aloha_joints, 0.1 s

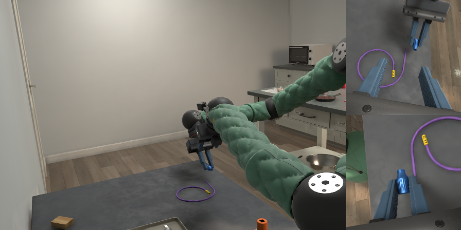R joints 20 59 -27 111 -82 86 -74, 616 -342 62, -18 59 -79, 96 29 0, 18. L joints 70 25 -80 115 70 -55 -171, 638 -200 197, 9 -69 -72, -98 -17 4, 50. Torso joints 726. Base. Camera 830 899 572, -7 -97 -23, -99 9 -8
[1.225, 0.438, -1.399, 2.002, 1.226, -0.954, -2.992, 0.46, 0.354, 1.025, -0.469, 1.931, -1.435, 1.503, -1.296, 0.16, 0.726, 0.000, 0.000, 0.000]

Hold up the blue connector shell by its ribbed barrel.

[1.384, 0.409, -1.624, 1.965, 1.282, -0.768, -2.991, 0.46, 0.378, 1.024, -0.478, 1.885, -1.420, 1.555, -1.377, 0.00, 0.725, 0.000, 0.000, 0.000]
